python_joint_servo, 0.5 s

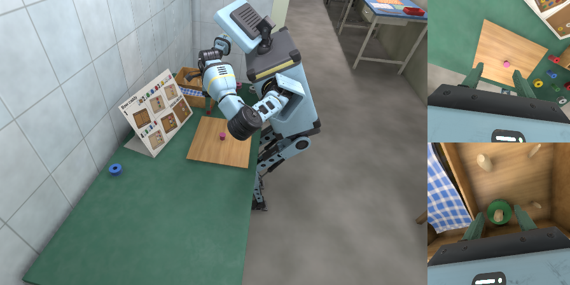R joints 137 69 -119 135 79 -74 77, 394 -296 54, 13 -1 -99, -18 -98 -2, 65. L joints 140 62 -77 122 115 -111 66, 382 286 283, 0 1 -100, 1 -100 -1, 65. Torso joints 373. Base. Camera 335 1215 912, 1 -73 -68, -100 -4 3
right.servo_j([2.388, 1.198, -2.071, 2.349, 1.372, -1.293, 1.349])
right.gripper.move(0.065)
left.servo_j([2.436, 1.080, -1.343, 2.126, 2.010, -1.929, 1.155])
left.gripper.move(0.065)
torso.move(0.373)
base.move(0.000, 0.000, 0.000)

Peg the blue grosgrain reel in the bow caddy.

right.servo_j([2.489, 1.212, -1.962, 2.352, 1.543, -1.415, 1.308])
